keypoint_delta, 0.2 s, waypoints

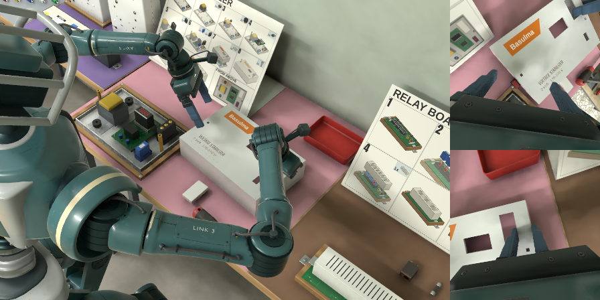R 158 1141 912, 29 91 29, 69 1 -72, 27. L -60 1097 1083, 38 90 -23, -15 -18 -97, 110. Base. Camera 1214, 0 76 65, 100 0 0

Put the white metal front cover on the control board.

R497500501519500480482500520 L492497483549483510478508505 B500500500
